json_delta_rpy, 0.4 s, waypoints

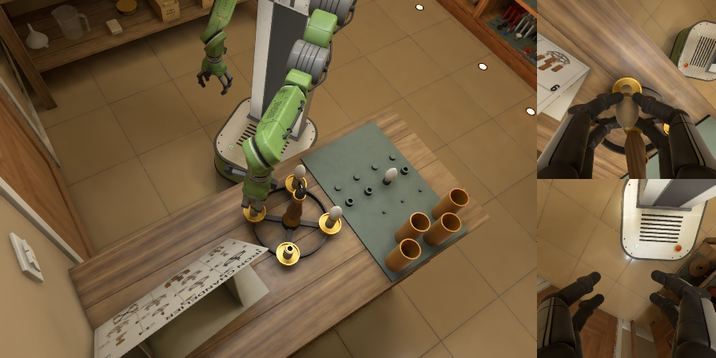R 172 -185 702, 0 0 -100, -8 100 0, 70, tips 18 -43 147, 18 43 147, -18 43 147, -18 -43 147. L 663 250 979, 0 0 -100, -98 -17 0, 11, tips 19 15 146, 18 -12 146, -18 -12 146, -18 14 146. Base. Camera 1132 437 2029, -45 -16 -88, -46 88 8

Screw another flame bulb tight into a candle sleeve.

{"right": {"position": {"x": 0.0, "y": 0.1, "z": 0.1}, "grip": 0.56, "thumb": {"thumb_x": 0.0, "thumb_y": 0.2, "thumb_z": 0.0}, "index": {"index_x": 0.0, "index_y": 0.3, "index_z": 0.0}, "middle": {"middle_x": 0.0, "middle_y": 0.3, "middle_z": 0.0}, "ring": {"ring_x": 0.0, "ring_y": -0.3, "ring_z": 0.0}}, "left": {"position": {"x": -0.3, "y": 0.5, "z": -0.1}, "rotation": {"roll": -0.1, "pitch": 0.0, "yaw": -49.3}, "grip": 0.00, "thumb": {"thumb_x": -0.5, "thumb_y": -5.5, "thumb_z": -2.0}, "index": {"index_x": 0.0, "index_y": 12.5, "index_z": -5.0}, "middle": {"middle_x": 0.0, "middle_y": 10.0, "middle_z": -3.9}, "ring": {"ring_x": 0.0, "ring_y": -11.0, "ring_z": -4.0}}}
